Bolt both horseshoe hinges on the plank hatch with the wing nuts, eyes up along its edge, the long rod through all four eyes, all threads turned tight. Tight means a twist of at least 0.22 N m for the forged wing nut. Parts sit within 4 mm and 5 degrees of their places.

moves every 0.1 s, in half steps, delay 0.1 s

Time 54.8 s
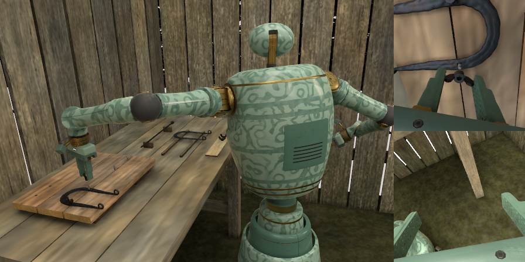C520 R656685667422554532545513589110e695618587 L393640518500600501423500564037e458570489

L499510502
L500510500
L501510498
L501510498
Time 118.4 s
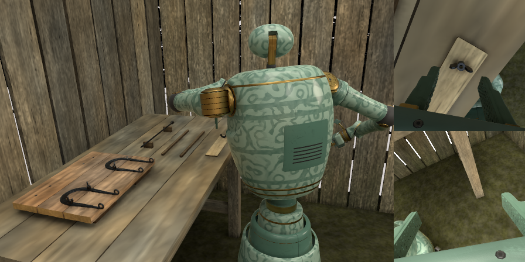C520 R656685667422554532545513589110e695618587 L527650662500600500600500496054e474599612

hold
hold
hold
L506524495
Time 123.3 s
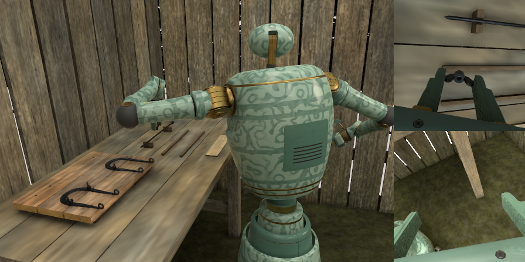C520 R656685667422554532545513589110e695618587 L443630617489595529544478587037e435588532

L422508412477460487500
L427508411476460484500
L431508410477460485500
L437508412481460488500
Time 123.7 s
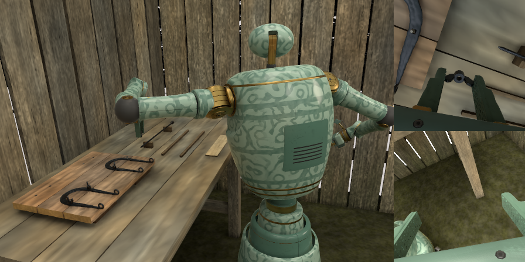C520 R656685667422554532545513589110e695618587 L425632595496600508510493599037e438578519

L446510423486466492500
L456516437492472493500
L471524458495482496500
L487530481496492499500
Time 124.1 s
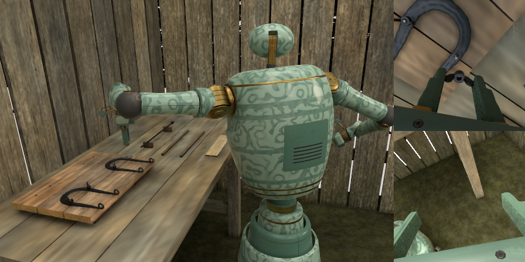C520 R656685667422554532545513589110e695618587 L416635582500600501489499599037e441573514

L497526495498498499500
L502514501
hold
hold
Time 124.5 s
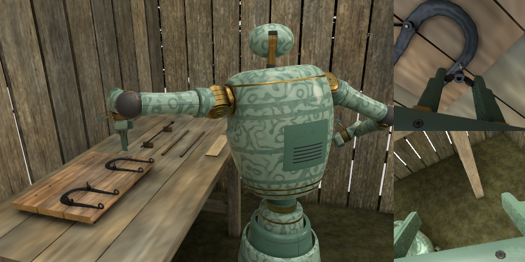C520 R656685667422554532545513589110e695618587 L415639581500600500488500599037e441574514

hold
L499500502
L499504504
L499508504501500502500
L499512502
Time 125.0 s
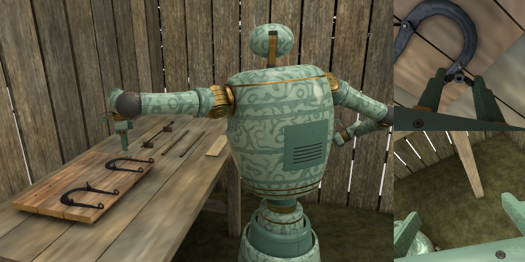C520 R656685667422554532545513589110e695618587 L415640582500600500488500599037e440574515

L500510500500500500500
L500510500
L500510500
L500510500
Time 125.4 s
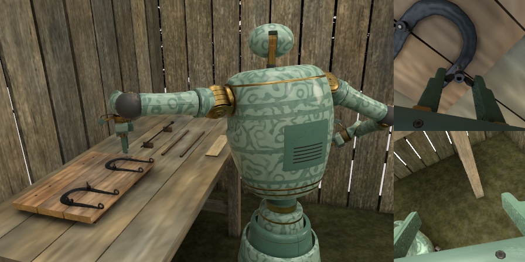C520 R656685667422554532545513589110e695618587 L415642582500600500488500599037e440575515

L501510498
L501510498
L500510500
L500510500
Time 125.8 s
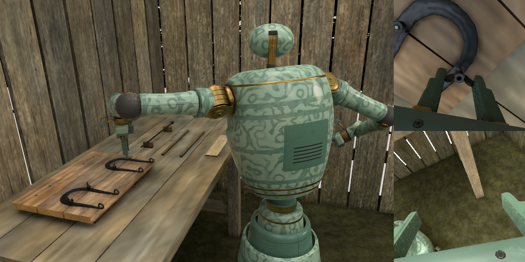C520 R656685667422554532545513589110e695618587 L415645582500600500488500599037e440575515

L500510500
L500510500
L501512498
L500516500
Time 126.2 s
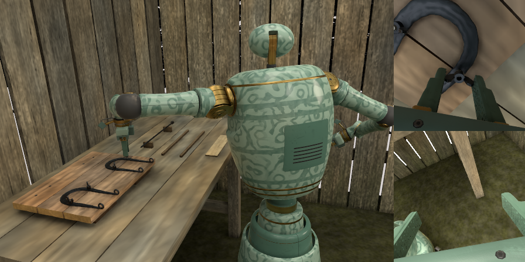C520 R656685667422554532545513589110e695618587 L415646582500600500488500599037e440576516

L500512500
hold
hold
hold
L500504500500542500500
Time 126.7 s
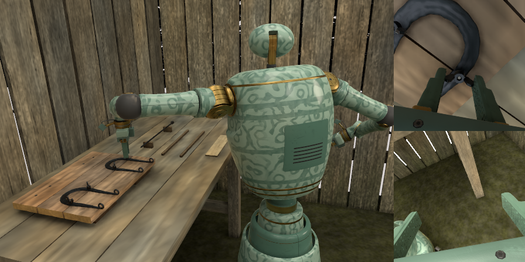C520 R656685667422554532545513589110e695618587 L415648582500600500488500599037e440576516

L499504502500586500500
L500504500502606501500e501502498
L500504500502610499500
L500504500501612498500
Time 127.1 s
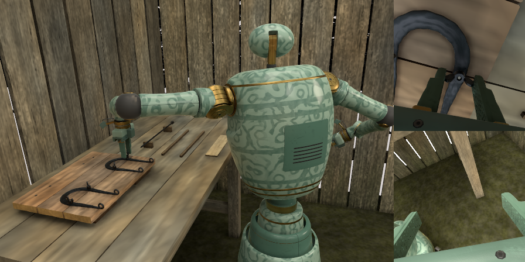C520 R656685667422554532545513589110e695618587 L415648582499600500546500589037e440576516

L500504500501614498500
L500504500502612499500
L500504500501606498511
L500504500501568498500
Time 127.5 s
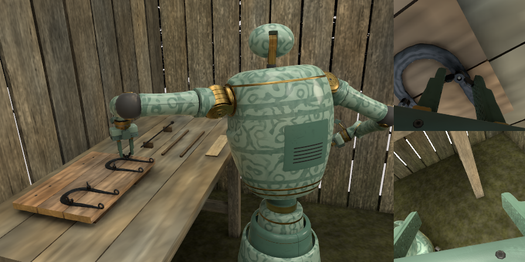C520 R656685667422554532545513589110e695618587 L415648582499600500596501527037e440575516

L500504500501528498500
hold
L499498502
L498496512
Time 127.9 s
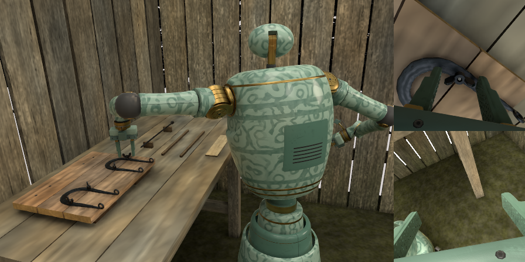C520 R656685667422554532545513589110e695618587 L415649582500600500600500506048e439575516

L497496522
L499496518
hold
hold
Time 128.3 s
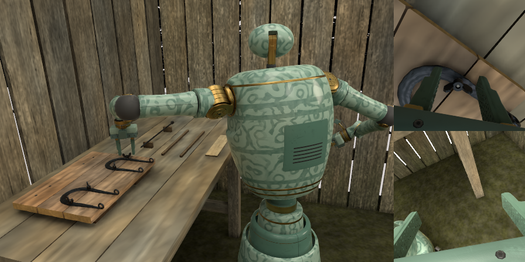C520 R656685667422554532545513589110e695618587 L415648586500600500600500507048e438578518

hold
L517498513
L537494524
L552496514
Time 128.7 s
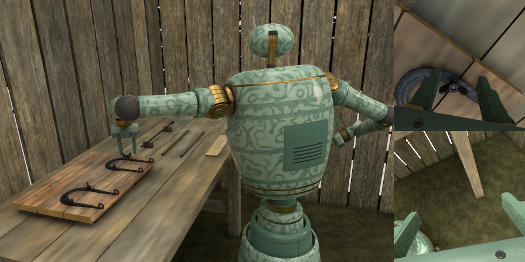C520 R656685667422554532545513589110e695618587 L417648587500600500600500506048e438578519

L559498493
L545500463e516468469
L523498444e523458457
L495498440e523462457
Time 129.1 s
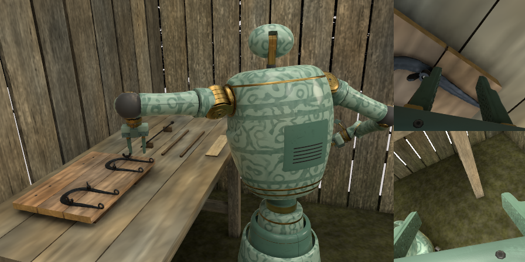C520 R656685667422554532545513589110e695618587 L428648582499600500600501506048e441573514

L473498450e517474472
L456500478
L453502511
L466502544
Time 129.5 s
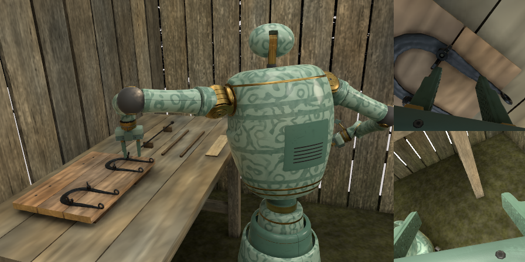C520 R656685667422554532545513589110e695618587 L422647577500600500600500506047e443570510

L484502560
L514500558
L537500543
L548498506
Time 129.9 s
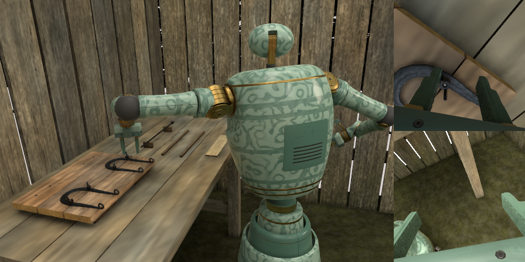C520 R656685667422554531545513589110e695618587 L422648588500600500600500507048e438578519

L545498474
L528498448
L505500435
L477500445
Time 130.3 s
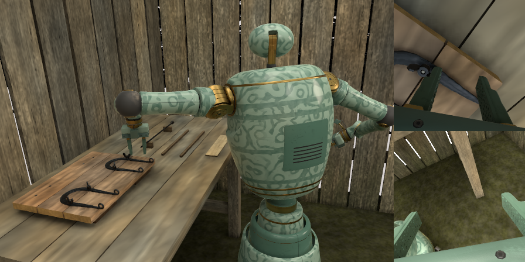C520 R656685667422554532545513589110e695618587 L428648582499600500600501506048e440573514

L457498470
L452500506
L460500536
L481500555
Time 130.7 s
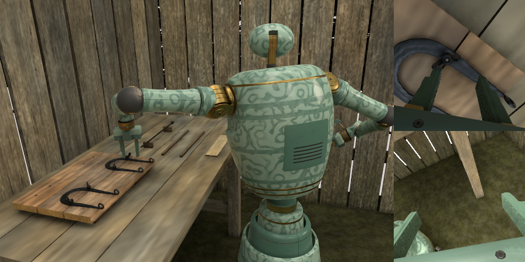C520 R656685667422554532545513589110e695618587 L419648580500600500600500506047e441572514

L506500562
L532500547
L547500516
L546500480
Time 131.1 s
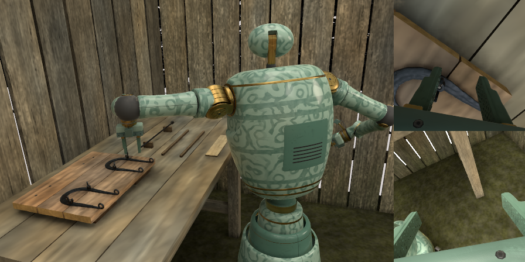C520 R656685667422554531545513589110e695618587 L424648588500600500600500507048e438577519

L535500452e520458460
L508498440e524460455
L485498439e524464463
L463498464
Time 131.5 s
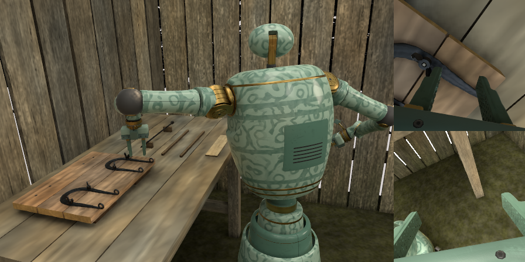C520 R656685667422554532545513589110e695618587 L427648579500600500600500506047e442571513

L453502496
L457500533
L473500555
L500500561
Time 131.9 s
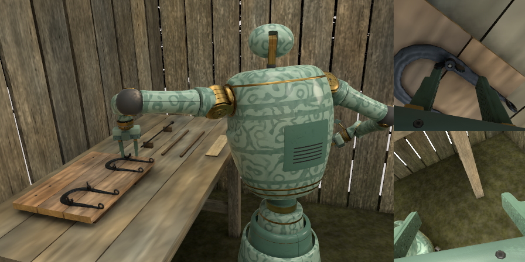C520 R656685667422554532545513589110e695618587 L418648582500600500600500507048e440574515

L526500554
L544500522
L550498488
L538498457
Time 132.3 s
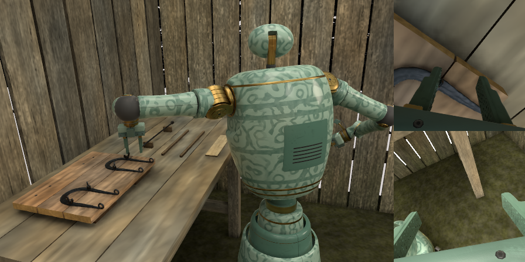C520 R656685667422554532545513589110e695618587 L425648587500600500600500506048e439576518

L518500441
L489500440
L465498456
L455498497
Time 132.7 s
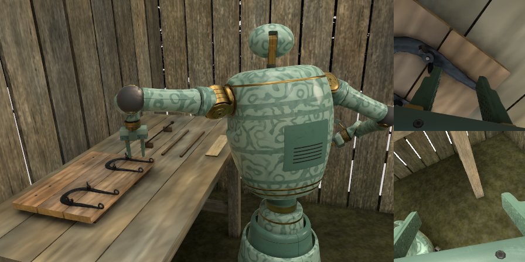C520 R656685667422554532545513589110e695618587 L426648577500600500600500506047e443569512

L456500528
L462502528
L469504512
L484504506
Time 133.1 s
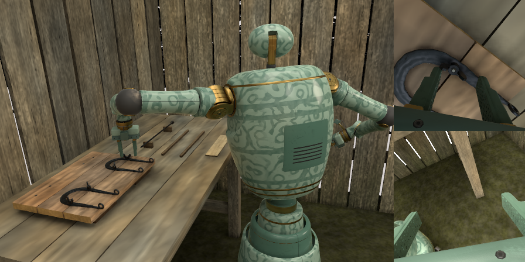C520 R656685667422554532545513589110e695618587 L417648580500600500600500507048e440572515

L493504510
hold
hold
hold
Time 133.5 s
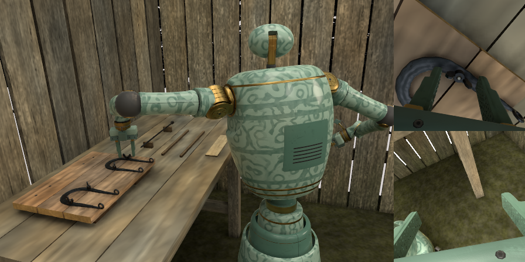C520 R656685667422554532545513589110e695618587 L416649582500600500600500506048e440574516

L500498500
L499498502500500500478
hold
hold
hold
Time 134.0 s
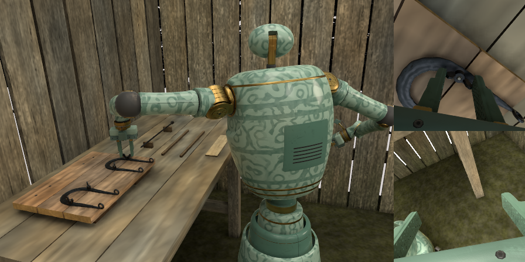C520 R656685667422554532545513589110e695618587 L415649582500600500600500506036e440574516

L501498498500508500500
L501498498500546500500
L500498500500586500500
L500498500501606498500e501502498
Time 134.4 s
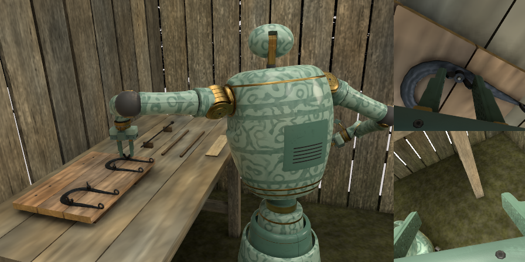C520 R656685667422554532545513589110e695618587 L415649582500600500599500483036e440574516

L500498500501610498500
L500498500501600498500
L500498500501584498500
L500498500500564500500
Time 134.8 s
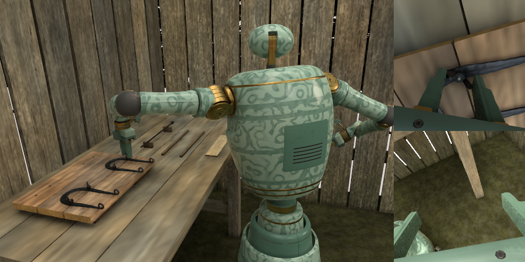C520 R656685667422554532545513589110e695618587 L416649582500600500560500420036e440574517

L500498500500546500500
L500498500500536500500
L500498500500532500500
L500498500500524500500
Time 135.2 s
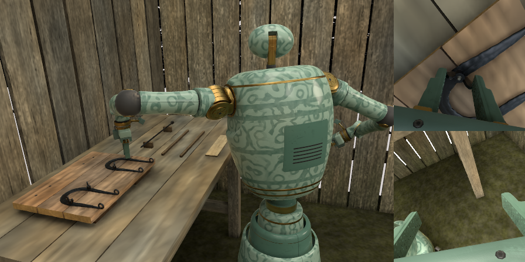C520 R656685667422554532545513589110e695618587 L416649582500600500528500404036e440573517

L500498500500514500500
L500498500500510500500
L500498500500512500500
L500498500500512500500
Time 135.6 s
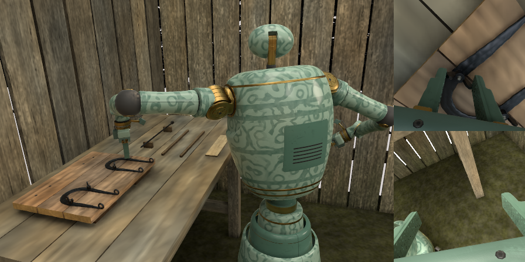C520 R656685667422554532545513589110e695618587 L416649582500600500520500402036e440573517

L500498500500512500500
L500498500502512501500
L500500500500498500500
hold
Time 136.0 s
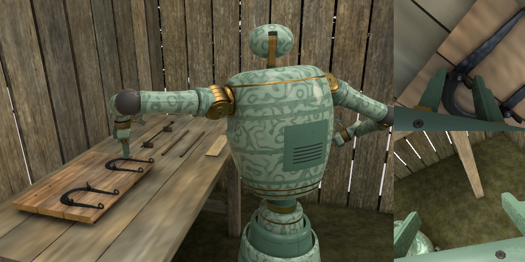C520 R656685667422554532545513589110e695618587 L416649582500600500514500401036e440573517

hold
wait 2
L500500500500498500512
hold
hold
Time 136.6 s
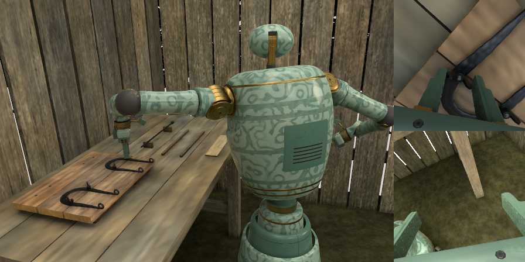C520 R656685667422554532545513589110e695618587 L416649582500600499517499402047e440573517

hold
L501490498
L502468501
L501448511502498501500
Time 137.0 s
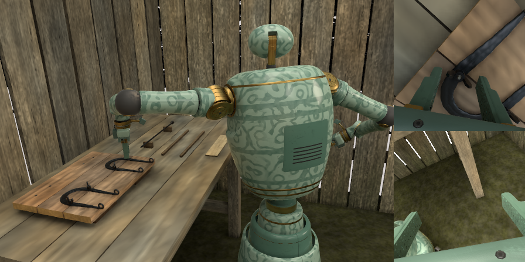C520 R656685667422554532545513589110e695618587 L416648582500600499518499402047e440573517

L502444536505490504500
L505452566507482504500
L506464590511476505500
L509476603513472506500
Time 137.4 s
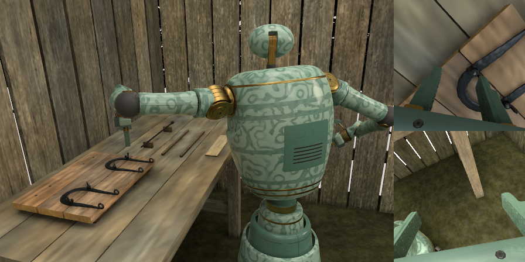C520 R656685667422554532545513589110e695618587 L416636592498600504527504404047e439575519

L511482610514470508500
L514486611515470507500e491582591
L519488610517472507500e497556591
L521490609517472505500e502536589
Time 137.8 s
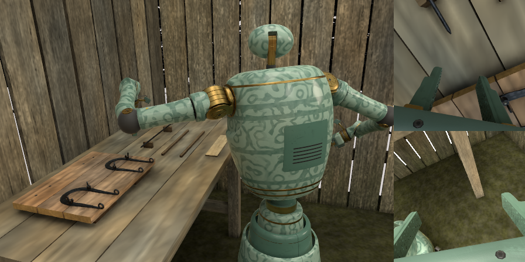C520 R656685667422554532545513589110e695618587 L420633618491599514549517414047e435597541

L523496605515472505500e505518581
L524498606515474505497e507504580
L528500607518474503497e510498578
L531502605518474501500e513496573
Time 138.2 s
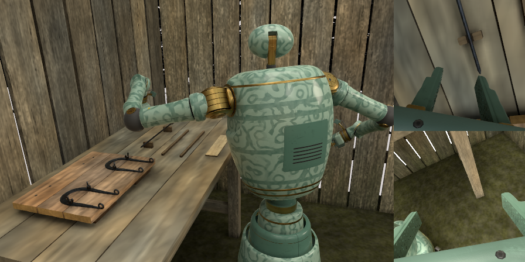C520 R656685667422554532545513589110e695618587 L424632638486597521563526426044e436600554

L532508602518474501500e516494570
L534512600518474501500e519492568
L537518599519476499500e523492570
L540524596519478499500e526494566
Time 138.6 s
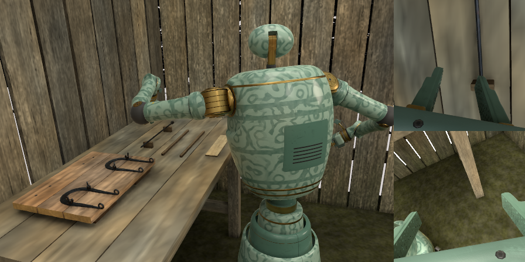C520 R656685667422554532545513589110e695618587 L432634663480593531576535446044e441598575

L541530592517478499500e531496564
L539536585517478499500e535500565
L534538573515482498500e534506552
L531538562513486498500e532508545
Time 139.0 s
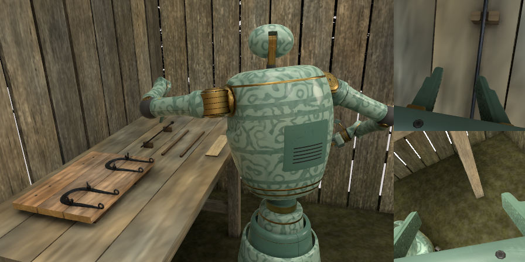C520 R656685667422554532545513589110e695618587 L440640679475590537583539461044e446597585

L523532547511488499500e528508533
L517522532508492500500e520506523
L508512515e509504511
hold
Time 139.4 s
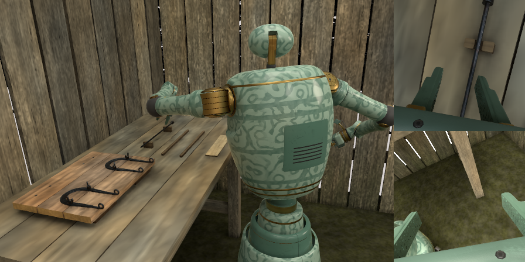C520 R656685667422554532545513589110e695618587 L444646689473587541586541470044e452598594

hold
hold
L502518499500500500492
L502536499501500498485
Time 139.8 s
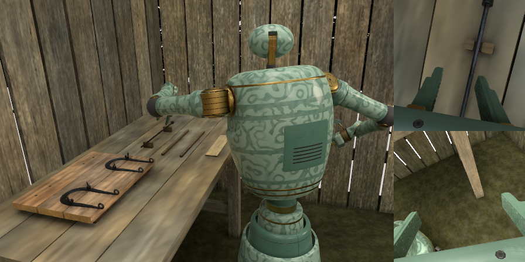C520 R656685667422554532545513589110e695618587 L444647689473587541586541470036e453599594

L502544499
L503542497500500500496
L502534499
L501524498
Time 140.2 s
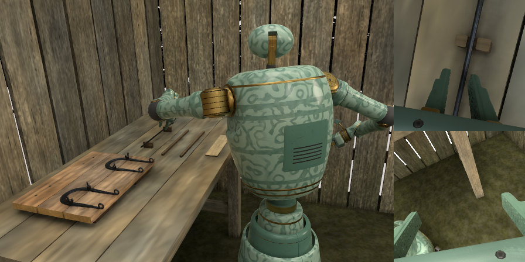C520 R656685667422554532545513589110e695618587 L445656689473587541586541470025e454603594

L499512498
L499504498
hold
hold
L500500500502500501474
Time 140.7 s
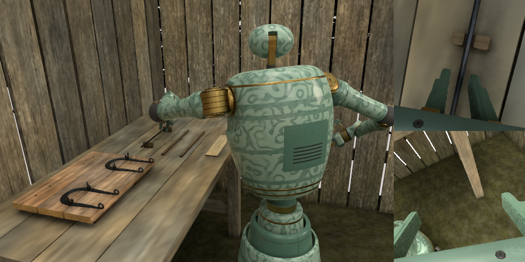C520 R656685667422554532545513589110e695618587 L445658688473587541586541470025e454604594

hold
hold
hold
L501486498
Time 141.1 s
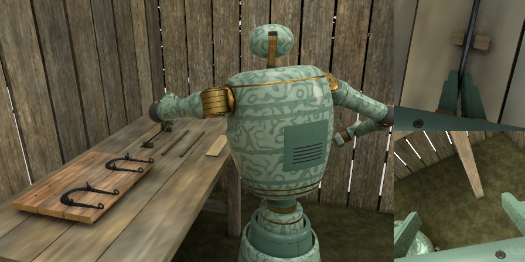C520 R656685667422554532545513589110e695618587 L445658688473587541586541470007e454604593

L501464498
L510452482498500499500
L529462452499500498500
L542478425499500498500
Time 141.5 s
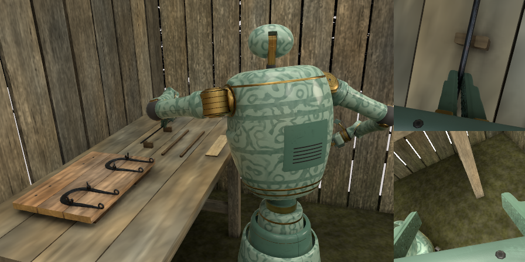C520 R656685667422554531545513589110e695618587 L447650684473587541586541470007e450601590

L549492406497500497500
L555500400497500495500
L557502400497500495500
L555500402497500495500
